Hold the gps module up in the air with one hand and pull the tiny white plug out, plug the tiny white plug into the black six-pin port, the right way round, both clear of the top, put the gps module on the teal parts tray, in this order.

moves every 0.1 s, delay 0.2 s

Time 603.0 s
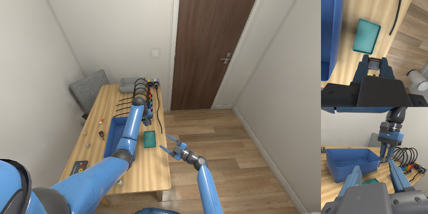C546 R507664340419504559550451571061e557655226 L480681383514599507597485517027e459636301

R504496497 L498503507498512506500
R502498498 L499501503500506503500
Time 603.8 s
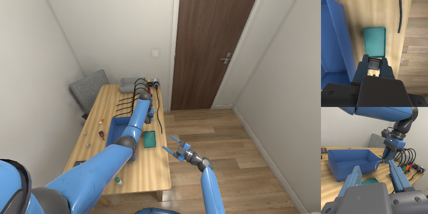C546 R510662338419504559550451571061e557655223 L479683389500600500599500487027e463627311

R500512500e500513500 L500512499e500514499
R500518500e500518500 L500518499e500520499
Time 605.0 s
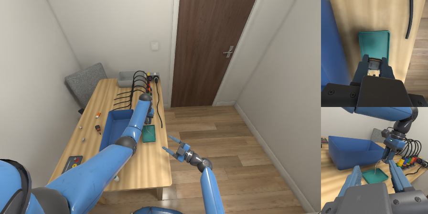C546 R510663338419504559550451571061e557654223 L479685389500600500599500487027e463626311

R500519500e500521500 L500519500e500522499
R500515500e500521500 L500514500e500522499
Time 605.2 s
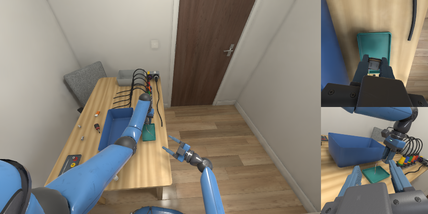C546 R510663338419504559550451571061e557654223 L479685389500600500599500487027e463626310

R500508500e500514500 L500508500e500514499
L500503499500500500500
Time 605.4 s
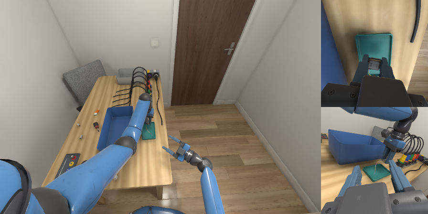C546 R510663338419504559550451571061e557654223 L479684389500600500599500487027e463626310

hold
hold
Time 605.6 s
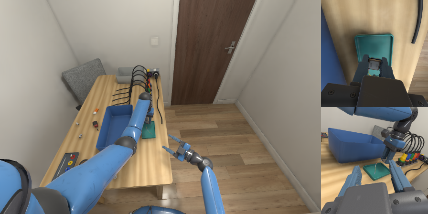C546 R510661338419504559550451571061e557655223 L479683389500600500599500487027e463627310

hold
hold
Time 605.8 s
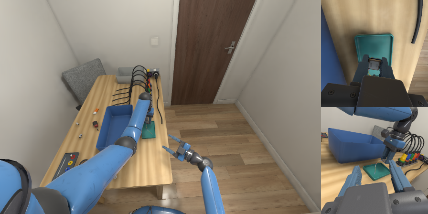C546 R510661338419504559550451571061e557655223 L479683389500600500599500487027e463627310

hold
L500507500
L501514500
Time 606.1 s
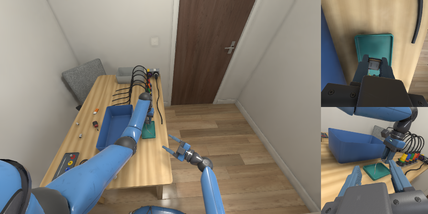C546 R510662338419504559550451571061e557655223 L479683389500600500599500487027e463627310

L502517500
L502517500
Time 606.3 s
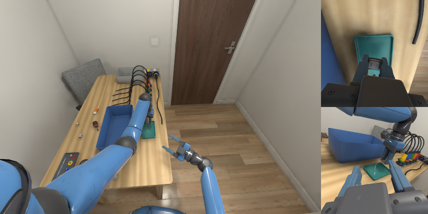C546 R510662338419504559550451571061e557655223 L479685389500600500599500487027e463627310

L501517500
L500516500
